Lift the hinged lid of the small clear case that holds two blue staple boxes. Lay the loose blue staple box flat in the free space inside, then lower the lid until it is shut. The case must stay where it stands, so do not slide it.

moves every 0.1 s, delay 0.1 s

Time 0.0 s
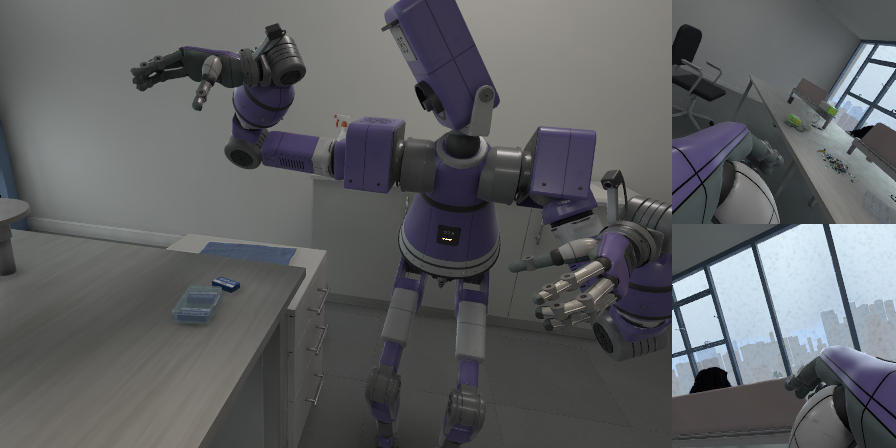C518 R430508432456552427411465528096t515488623i521606624m504606625r487607622e447543509 L563558368410542511517509598096t515512623i521394624m504394625r487393622e640604415

hold
Lm500502500
Li498500500m500519499r500511501
Li496500500m500544485r500542494
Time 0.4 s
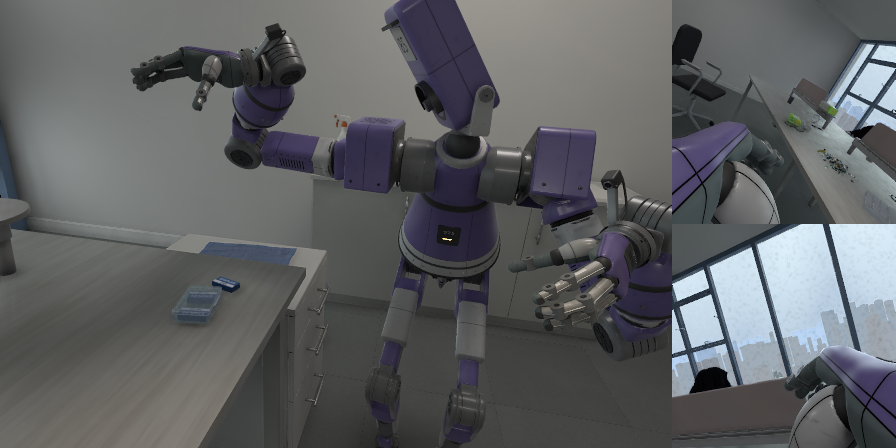C518 R430508432456552427411465528096t515488623i521606624m504606625r487607622e447543509 L563558368410542511517509598096t515512623i521394624m504395625r487393622e640604415

Li495500500m502555462r502563467
Lm502541456r503551448
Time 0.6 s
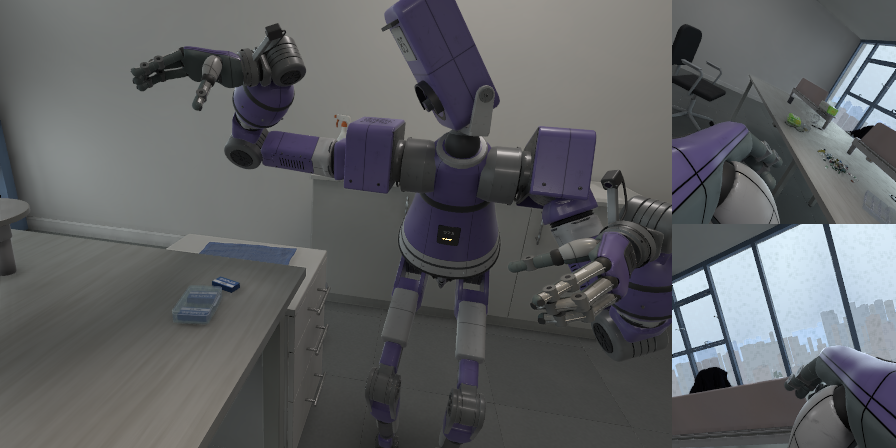C518 R430508432456552427411465528096t515488623i521606624m504606625r487607622e447543509 L563558368410542511517509598086t515512623i518395624m504427618r487422620e640604415

Li498500500m502518469r503524456
Lr501504478
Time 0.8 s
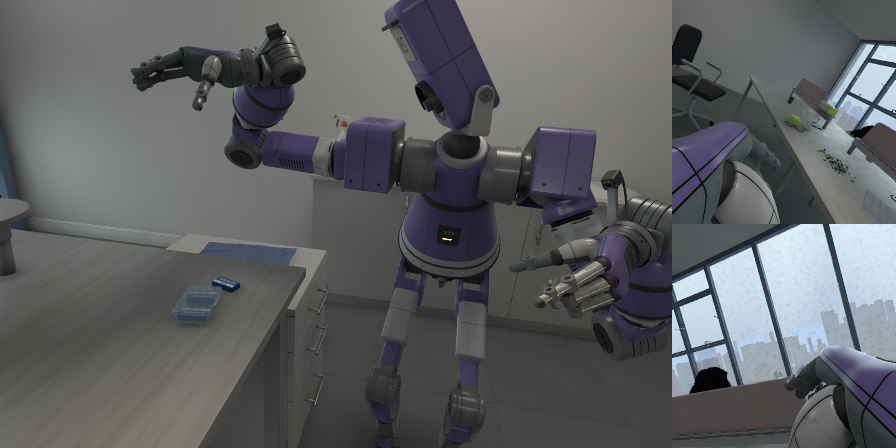C518 R430508432456552427411465528096t515488623i521606624m504606625r487607622e447543509 L563558368410542511517509598072t515512623i516396624m506454585r490459581e640604415

Lm500501493r500501493
Lr500499495
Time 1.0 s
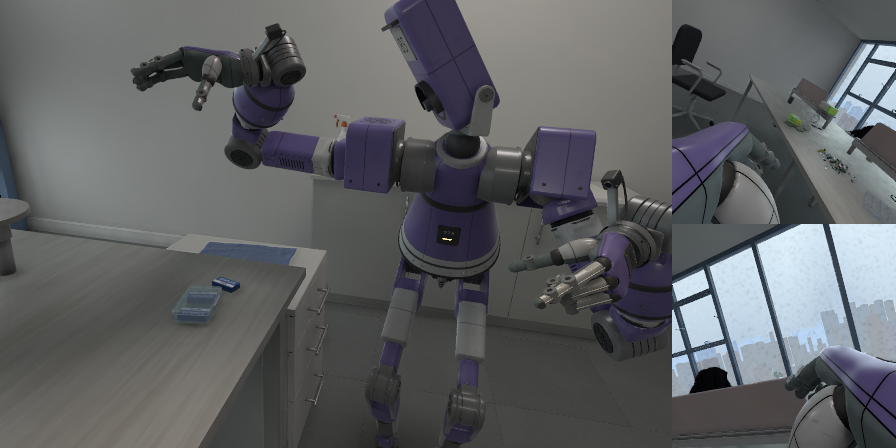C518 R430508432456552427411465528096t515488623i521606624m504606625r487607622e447543509 L563558368410542511517509598072t515512623i516395624m506456579r490460570e640604415

Rm500498500
Ri498500500m500481499r500489501
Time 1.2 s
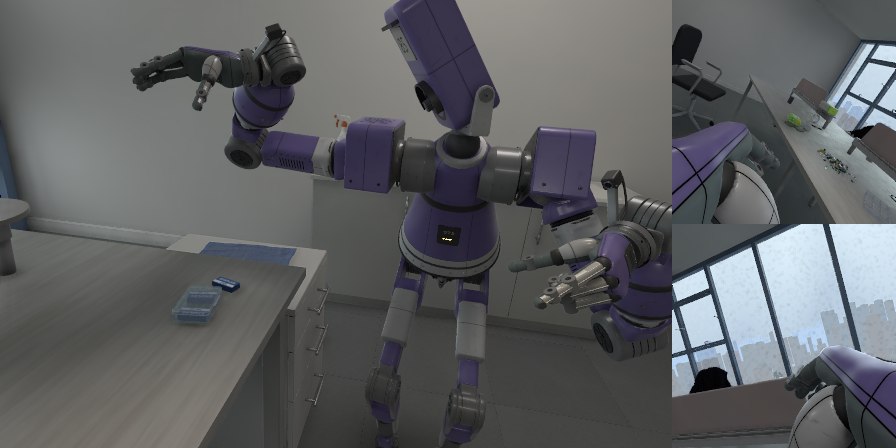C518 R430508432456552427411465528096t515488623i521606624m504606625r487607622e447543509 L563558368410542511517509598072t515512623i516395624m506457575r490460567e640604415

Ri496500500m500456485r500458494
Ri495500500m502445462r502437467
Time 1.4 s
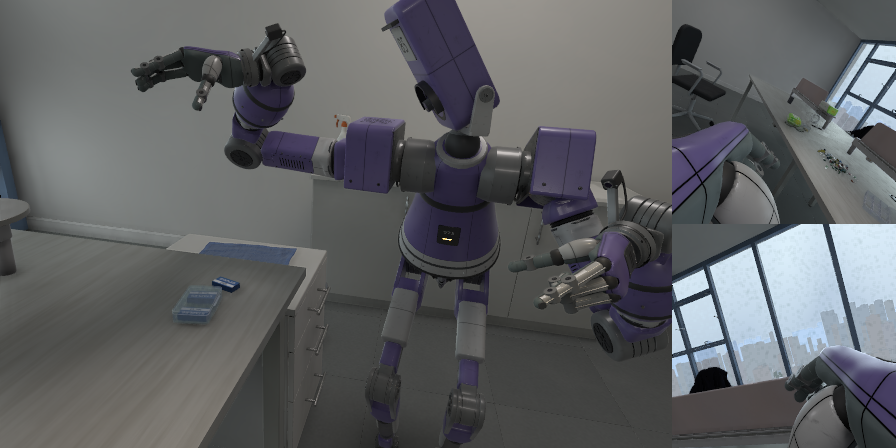C518 R430508432456552427411465528096t515488623i520606624m504594625r487600622e447543509 L563558368410542511517509598072t515512623i516395624m506457575r490459566e640604415

Rm502459456r503449447
Ri498500500m502482469r502477457
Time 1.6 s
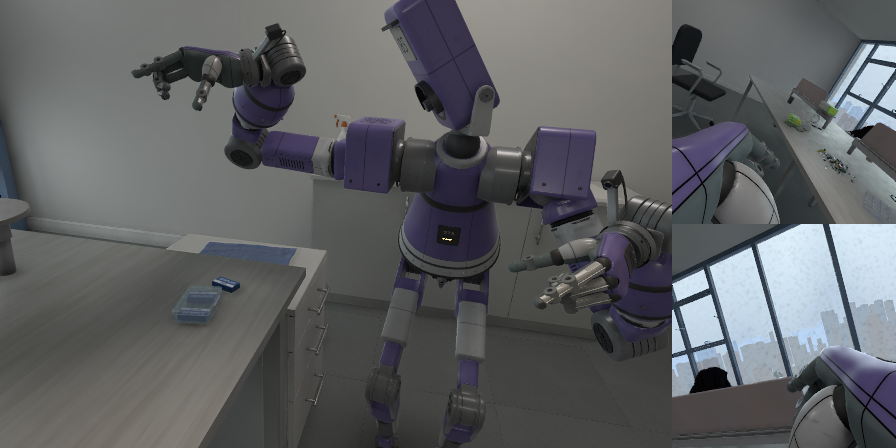C518 R430508432456552427411465528076t515488623i517605624m505553600r488551603e447543509 L563558368410542511517509598072t515512623i516395624m506457575r490459566e640604415

Rr501496479
Rm500499493r500499493
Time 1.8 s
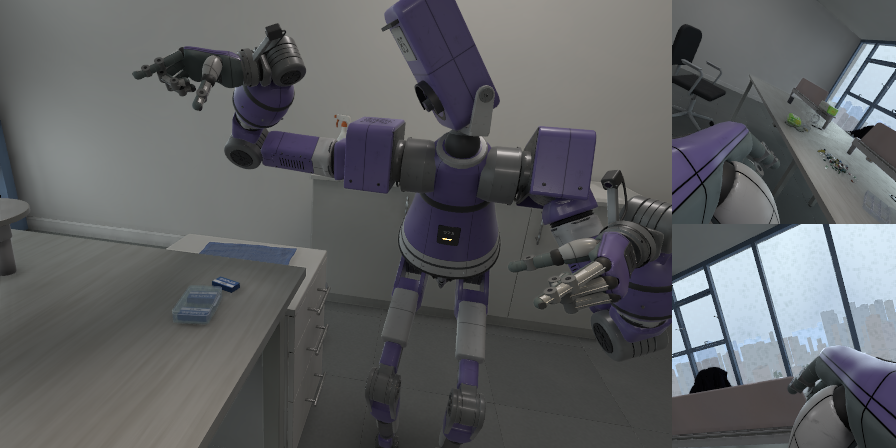C518 R430508432456552427411465528071t515488623i516604624m506544580r490540572e447543509 L563558368410542511517509598072t515512623i516395624m506457575r490459566e640604415

Rr500500495
R500497501 L500496500e507494500
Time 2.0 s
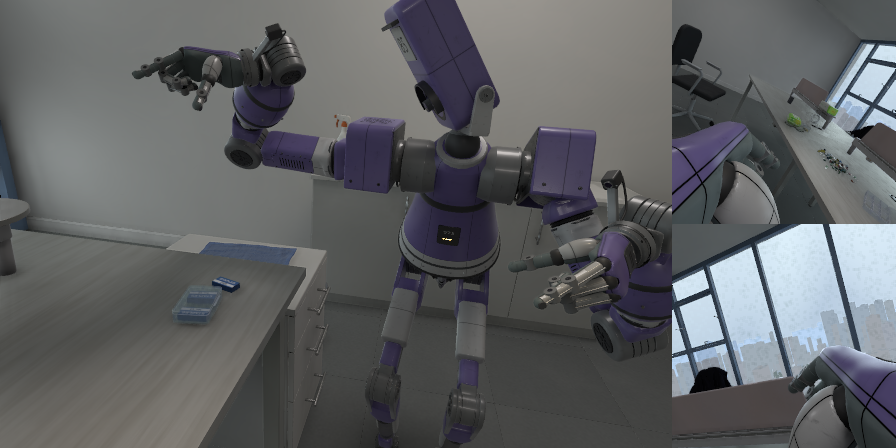C518 R430508432456552427411465528072t515488623i516605624m506544577r490539569e447543509 L563558368410542511517509598072t515512623i516395624m506457575r490459566e640604415

R500489501e500490501 L500489501e517481500
R501481501e501482501 L500481501e522470501
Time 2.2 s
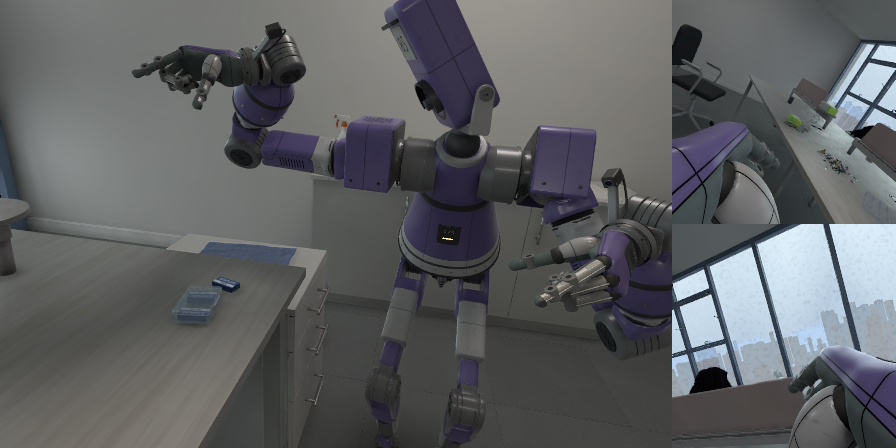C518 R430507432456552427411465528072t515488623i516605624m506544575r490540567e447542509 L562557368410542511517509598072t515512623i516395624m506457575r490459566e641603414

R501477501e501477503 L500478500e522466502
R500481500e501479503 L500481499e519468503
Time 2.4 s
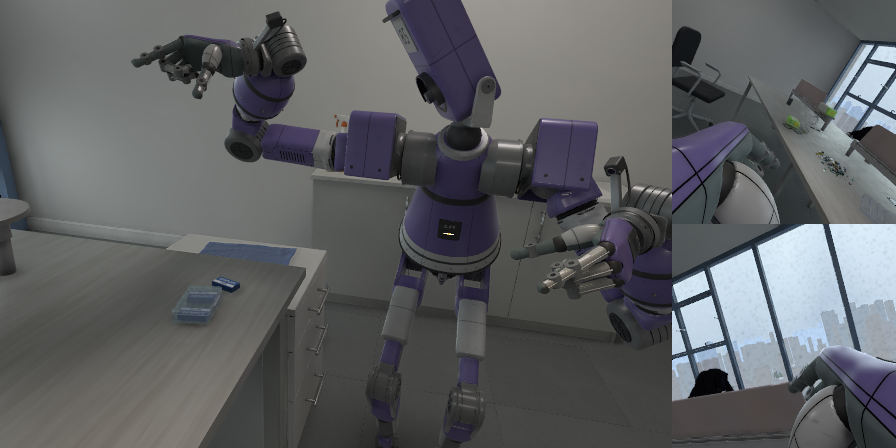C518 R431502432456552426411465528072t515488623i516605624m506544575r490540566e447538509 L562552369410542511517509598072t515512623i516395624m506457575r490459566e645597414

R499490498 L500489499e516477503
R499496498 Le513487502
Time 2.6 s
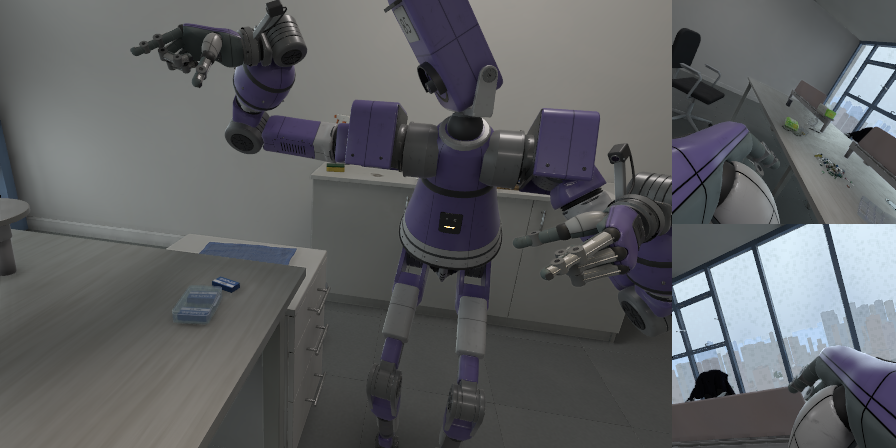C518 R431498432456552426411465528072t515488623i516605624m506544575r490540566e447533510 L562548368410542511517509598072t515512623i516395624m506457575r490459566e649590415

L500501500
hold
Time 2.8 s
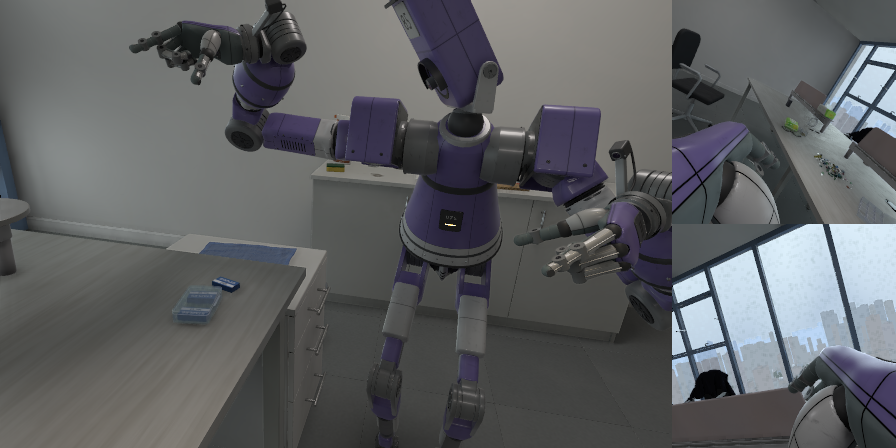C518 R430498432456552427411465528072t515488623i516605624m506544575r490540566e448532510 L563548368410542511517509598072t515512623i516395624m506457575r490459566e652587415

hold
R497504499501500500500t500502500i500499500 L495501503499501500500t500498500i500501500
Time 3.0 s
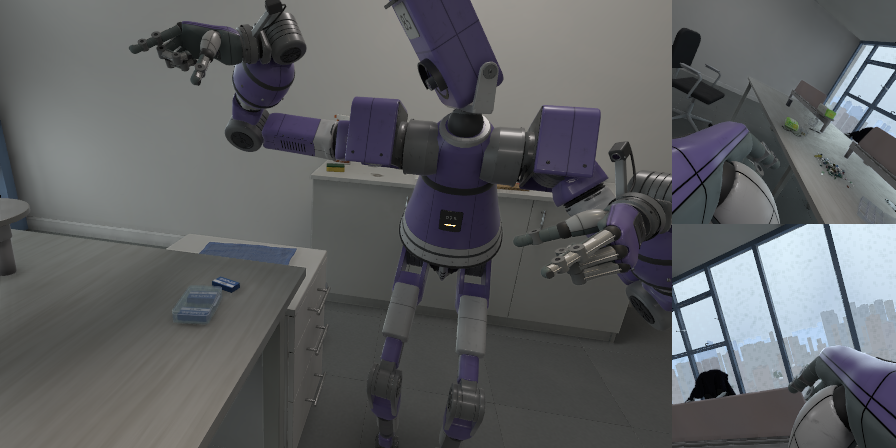C518 R430498431456552427411465528072t515488623i516605624m506544575r490540566e448532510 L562548368410542511517509598072t515512623i516395624m506457575r490459566e653587415

R493511498502499499500t500507502i500493502 L489504506498501500500t500493502i500507502
R492523499504498498500t500507502i500492502 L479509511497502500500t500488501i500511501
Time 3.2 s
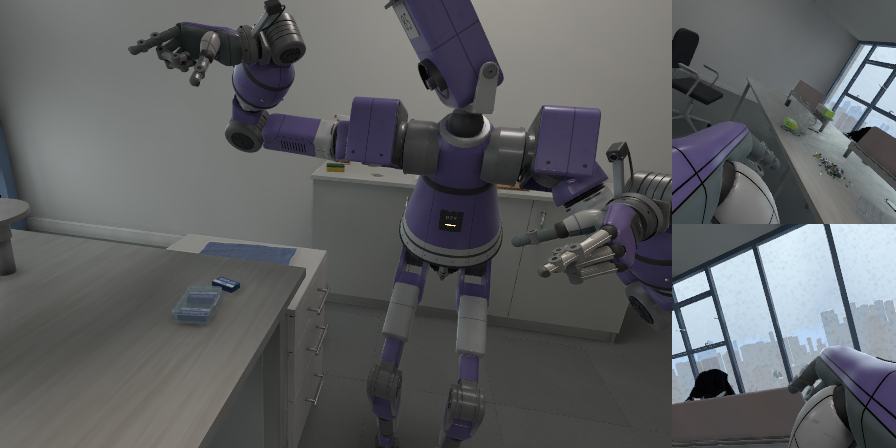C518 R430499431457553427411465527070t515489623i516604624m506544575r490540566e447532510 L561549369410542512518510598070t515511623i516396624m506457575r490459566e652587415

R493533501505498497500t500513503i500488503m500500498r500500499 L471513516496504499500t500485501i500515501
R494542502507498496500t500502500i500497500m500500499 L464517520495505499500i500512500
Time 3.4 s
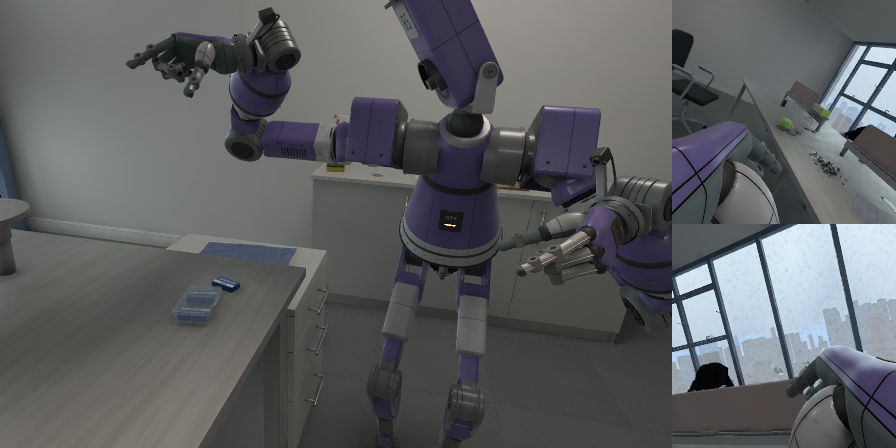C518 R428505431459556428409465525062t515494625i516598626m506544575r490540566e447538509 L556551372411543512519512597058t515503625i516404626m506457575r490459566e650589415

R495548503508497495500t500501499i500499499 L459519522494505499500t500490500i500512500
R496550503508497495500t500499499m500500501 L456520523493505499500t500489500i500512500
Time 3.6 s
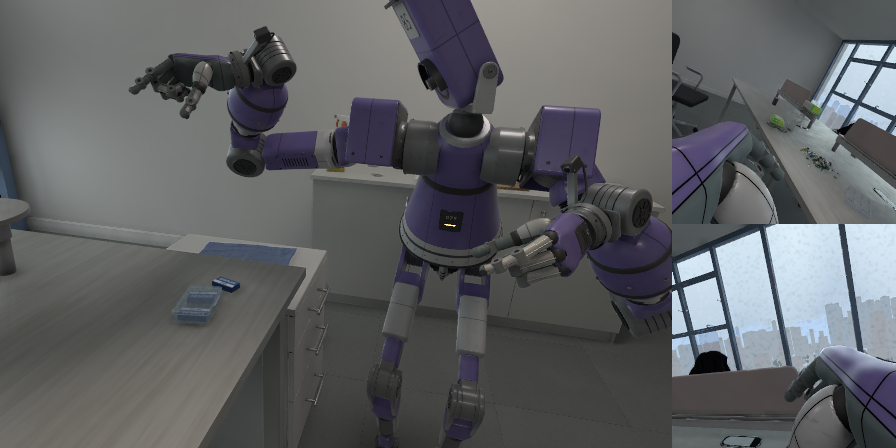C518 R427515432462561430408467521056t515498626i516594626m506544574r490540566e448547507 L548555377411544514523516596046t515495625i516412625m506457575r490459566e645592416

R498552504508497495500t500506501i500494501m501500500 L456520524493505499500t500488500i500511500
R499552504509497495500t500519501i500481501m500500497r500501498 L456520524494505499500t500491500i500505500
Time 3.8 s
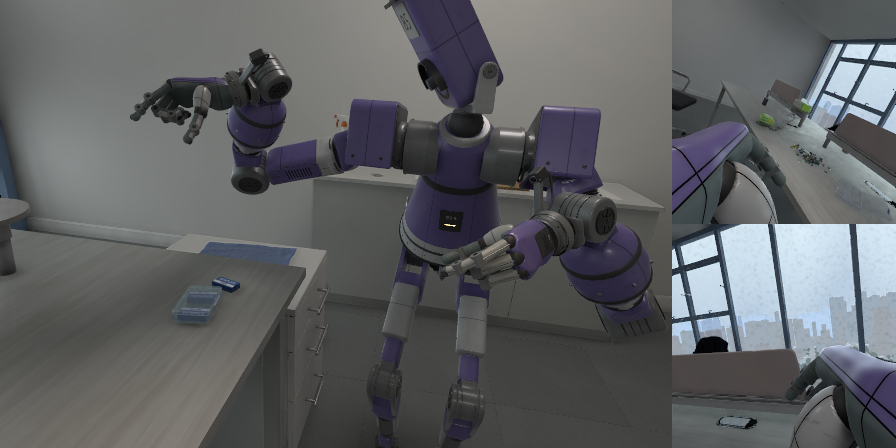C518 R426526433466566433406469517057t515498625i516595625m506543574r490540566e450558506 L539559382412546515527521594036t515489625i516420625m506457575r490459566e639595417

R499552505509497495500t500499500i500501500m500500501r500500501 L456520524494505499500t500498500i500503500
R501550505508497496500m500500501r500500501 L457520523494505499500t500498500
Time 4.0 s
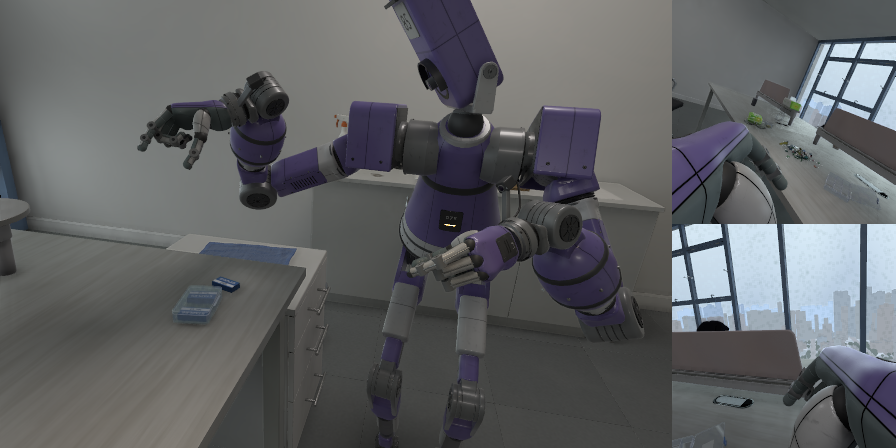C518 R426537434470572437405472513041t515508626i516584627m506544572r490540565e454568506 L529563387413547516530524592028t515483625i516423626m506457575r490459566e632599419

R502552506509497496500 L456520524493505499500t500500499i500503500
R503552506509497495500t500496499 L457520523493505499500t500492499i500509499m500500498r500500499
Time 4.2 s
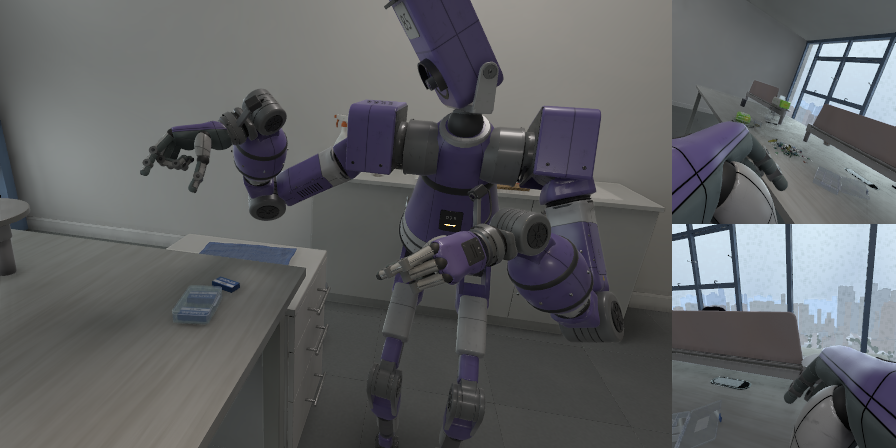C518 R427549435474576441404474509053t515500625i516593626m506543574r490540566e459576508 L520568392414549517534529589028t515483625i516424626m506457575r490459566e625602421

R505552507508498495500e525524519 L457519523494505499500t500498500i500502500m500500499r500501500e474506508
R506553508508498495500e526521521 L456520524494506499500t500500501i499498500e478501499
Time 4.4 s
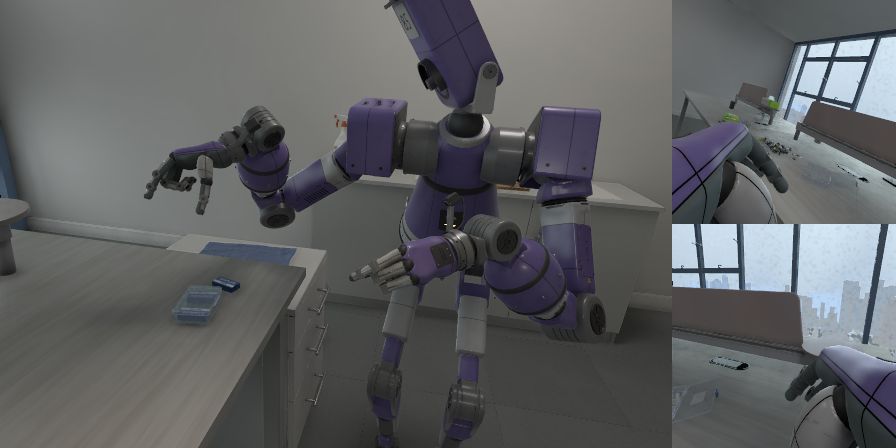C518 R428560437478581445403477506056t515498625i516595626m506544574r490540566e464582511 L510572397415550518538533586022t515480624i516429625m506457574r490459565e619604424

R507552508508497495500e527518521 L457520524494506499500t500503500m500500501r500500501e478500500
R508554508509497495500 L457521523494505499500e474502506
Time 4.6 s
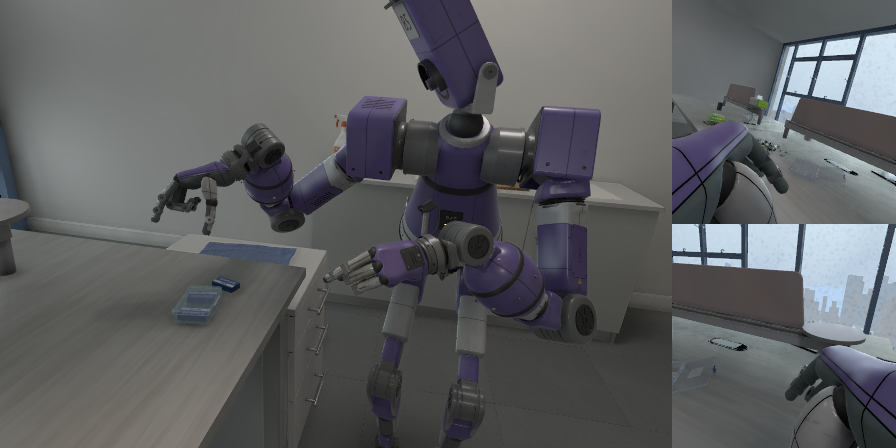C518 R429572439482585450402480503056t515498625i516595626m506544574r490540566e470587515 L501577402417552519542536583024t515481625i515426625m506457573r490460566e614605424

R509554509509497495500 L456520524493505499500e470502510
R509547509507497496500 L457519523493505499500e470501510
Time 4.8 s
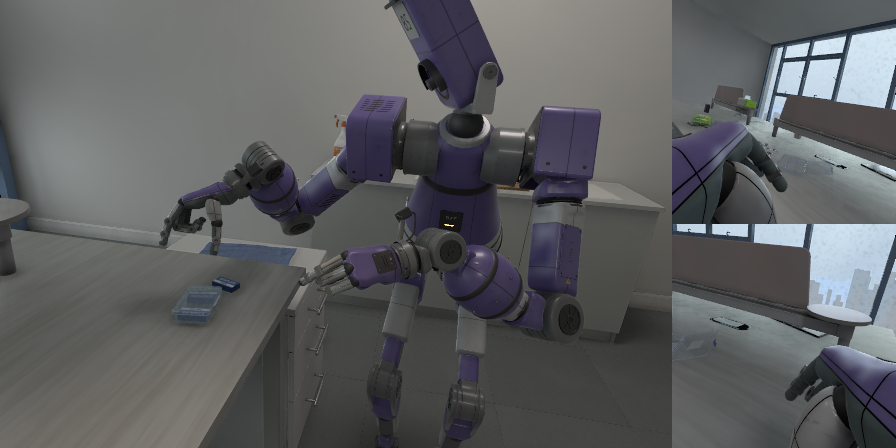C518 R431583441486588455401484499056t515498625i516595626m506544574r490540566e476591520 L492581408418553520545540580026t515482624i515425625m506457574r490460566e608605425

R510542508506497496500 L456520524494505499500e470498509
R510530507505498497500 L456520524494505499500e472493500
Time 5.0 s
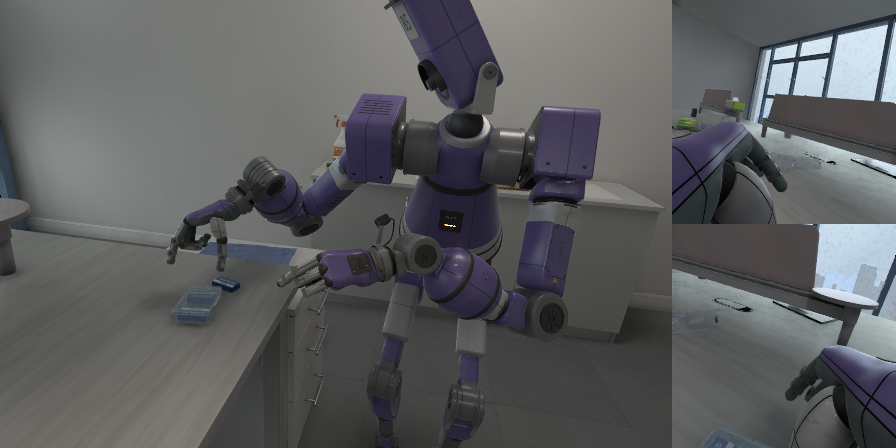C518 R433591442489590458401486497056t515498625i516595626m506544574r490540566e481593524 L485584412419554520548543577026t515482624i515425625m506457574r490460566e602605428

R509519505 L457519523494505499500e473487491
R505509503501500499500 L457520522494505499500e471484488
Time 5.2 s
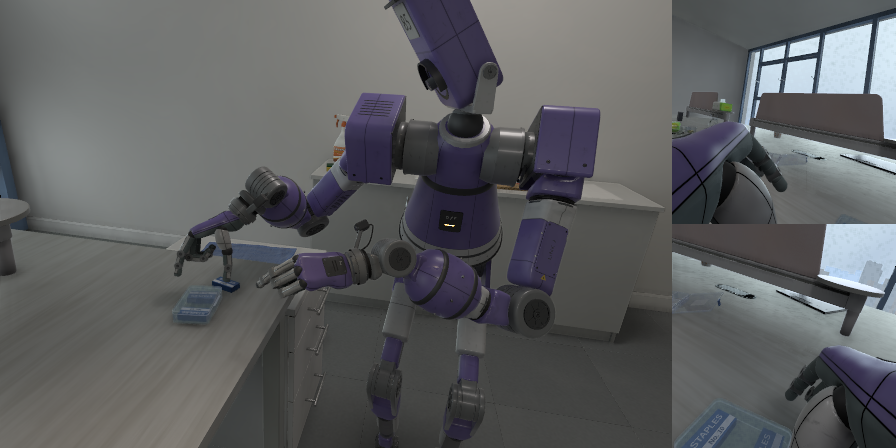C518 R436599444492592462401489495056t515498625i516595626m506544574r490540566e485594527 L473590418420556521552547572026t515482624i515425625m506457574r490460566e595604428

L458519522494505499500e469482490
R500500500 L461518521494505499500e469482494
